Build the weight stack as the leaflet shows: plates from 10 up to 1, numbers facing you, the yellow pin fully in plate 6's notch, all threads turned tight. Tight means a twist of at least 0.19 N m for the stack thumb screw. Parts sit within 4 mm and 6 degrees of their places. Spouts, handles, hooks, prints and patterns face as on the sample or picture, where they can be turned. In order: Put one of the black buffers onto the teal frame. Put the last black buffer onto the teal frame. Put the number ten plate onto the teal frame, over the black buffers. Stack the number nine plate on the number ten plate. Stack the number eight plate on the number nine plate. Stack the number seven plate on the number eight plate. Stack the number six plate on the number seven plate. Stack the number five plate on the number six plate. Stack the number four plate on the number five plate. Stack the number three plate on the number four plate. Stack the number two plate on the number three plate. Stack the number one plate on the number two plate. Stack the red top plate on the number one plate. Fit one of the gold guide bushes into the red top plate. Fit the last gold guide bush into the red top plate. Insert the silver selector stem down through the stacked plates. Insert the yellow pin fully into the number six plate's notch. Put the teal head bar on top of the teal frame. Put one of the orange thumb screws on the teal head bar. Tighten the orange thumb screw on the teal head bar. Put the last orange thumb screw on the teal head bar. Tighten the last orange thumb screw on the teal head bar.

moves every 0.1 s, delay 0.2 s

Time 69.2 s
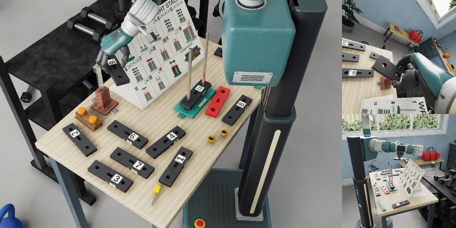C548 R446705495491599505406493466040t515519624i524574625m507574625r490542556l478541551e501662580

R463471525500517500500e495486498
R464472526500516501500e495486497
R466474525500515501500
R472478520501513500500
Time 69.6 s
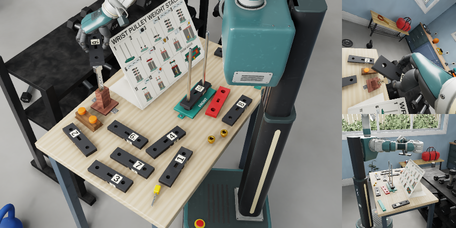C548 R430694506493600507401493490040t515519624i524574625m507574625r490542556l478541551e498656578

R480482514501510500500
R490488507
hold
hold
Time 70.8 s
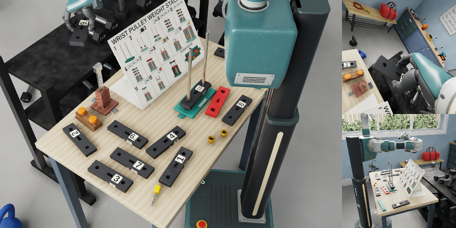C548 R428687515494599509401493509040t515519624i524574625m507574625r490542556l478541551e510653575

B448533446
B445536441
B443538439
B442538438
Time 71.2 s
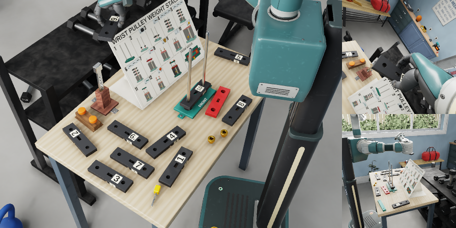C548 R461687521496599509403493525040t515519624i524574625m507574625r490542556l478541551e547653566

B443537439
B445536441
B449533445
B454529450
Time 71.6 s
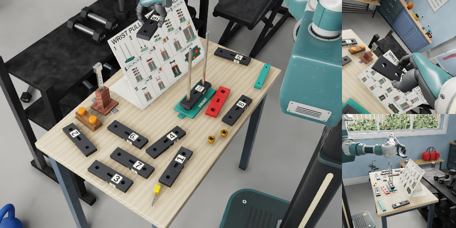C548 R494687520497599510410493542040t515519624i524574625m507574625r490542556l478541551e587653550

B461525457
B468520466
B476515475
B485509485
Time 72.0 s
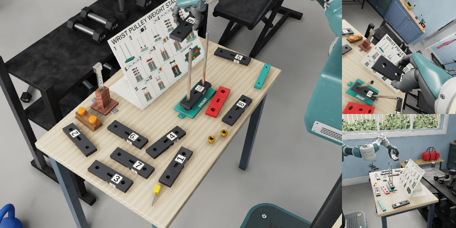C548 R516687517498599510415493553040t515519624i524574625m507574625r490542556l478541551e614653534

hold
hold
hold
hold
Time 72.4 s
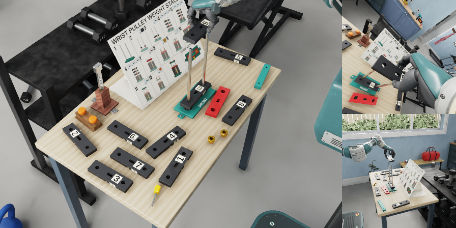C548 R523687516499599510417493556040t515519624i524574625m507574625r490542556l478541551e619653530

hold
hold
hold
hold
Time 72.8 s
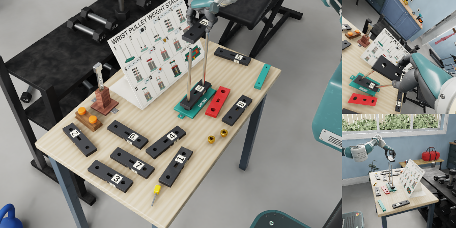C548 R523687516499599510417493556040t515519624i524574625m507574625r490542556l478541551e619653530

R500498498t504533489m499484495r500501500
R500499493501500499500
R499500490502501499500
R499504491
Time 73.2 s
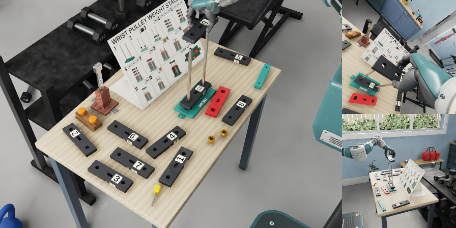C548 R523687516499599511417493556040t515519624i524574625m507574625r490543556l478541551e619653530

R500508496
R501506498
hold
R500497498
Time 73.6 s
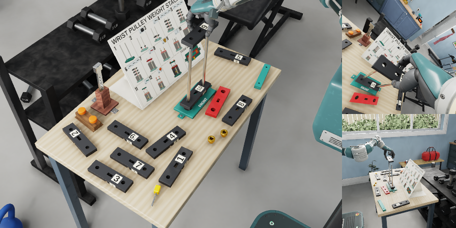C548 R522691513500599512418493556040t516519624i524574625m506574625r490543556l478541551e618655530

hold
hold
hold
hold
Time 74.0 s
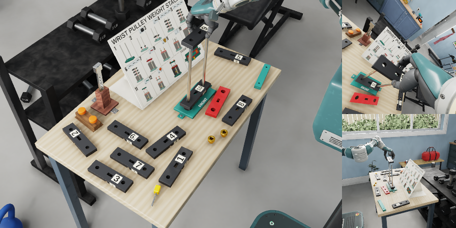C548 R522691513500599512418493556040t516519624i524574625m506574625r490543556l478541551e618655530

hold
Rt502533489
R500496499
hold
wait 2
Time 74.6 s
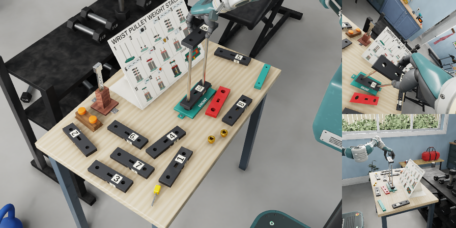C548 R522691514500599512418493556040t516519624i524574625m506574625r490543556l478541551e618655530

R500501498500499500500
R500504499501498499500
R500507499
R500506499500499499500t501533489
R500503498500499500500
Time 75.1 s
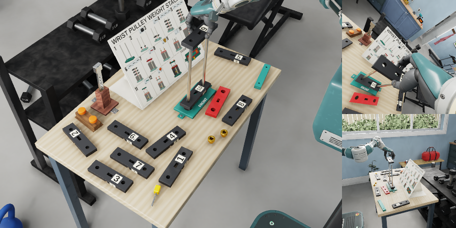C548 R522692514501599513417494555040t516519624i524574625m506574625r490543556l478541551e618656530

hold
hold
hold
hold
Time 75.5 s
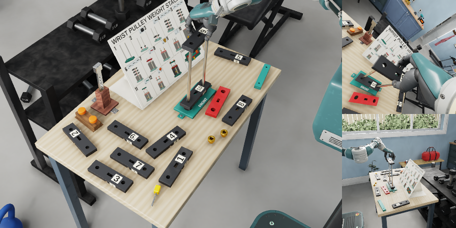C548 R522694514501599513416494554040t515520624i524574625m506575625r490543556l478541551e618656530

R500501499500501500500
R500505499500502500500
R500508498
R500507498
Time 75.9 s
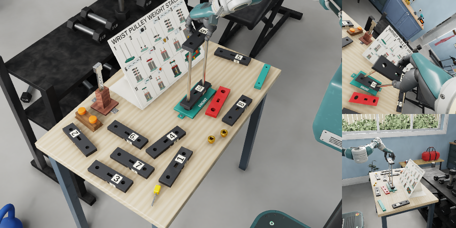C548 R522696514501599512417494555040t515520624i524574625m506575625r490543556l478541551e618657530

hold
hold
hold
R500507498502500499500
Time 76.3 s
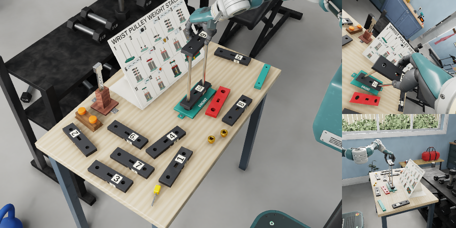C548 R522699514501599512417494556040t515519624i524574625m506574625r490543556l478541551e618658530

R500519498503500499500
R500529498503500498500e497509499
R500532498503500498500e495510498
R500535498e497514498
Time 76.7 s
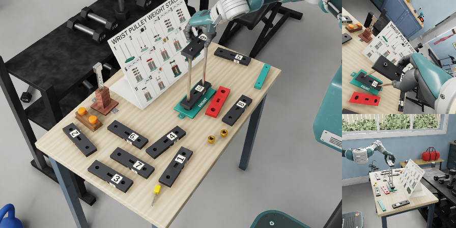C548 R522704514502599515417494556040t515519624i524574625m506574625r490543556l478541551e617661529

R501539498e499520497
R501543499501500500500e499519497
R501545499e498520496
R501545498e497521495
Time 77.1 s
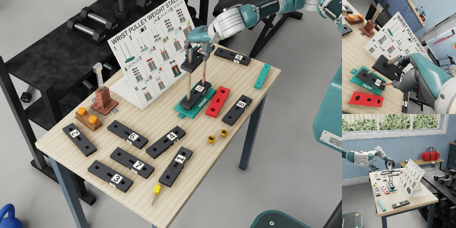C548 R522721514504599517417494556040t515519624i524574625m506574625r490543556l478541551e615668528

R501545498e498521495
R500545499e497521494
R500543499e496520493
R501536499e496518493
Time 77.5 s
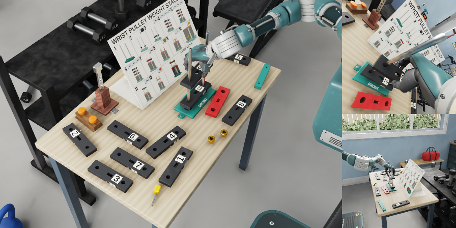C548 R522741514504598517417494556040t515519624i524574625m507574625r490543556l478541551e614677526

R501529498e497513495
R501520498
R500512499
R500505499
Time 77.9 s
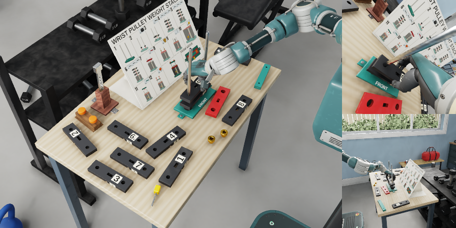C548 R522757514504598517417494556040t515519624i524574625m507574625r490543556l478541551e613683524

hold
hold
R501501499t502525493i498487497m500488496
Rt501509499i499496500m500496499
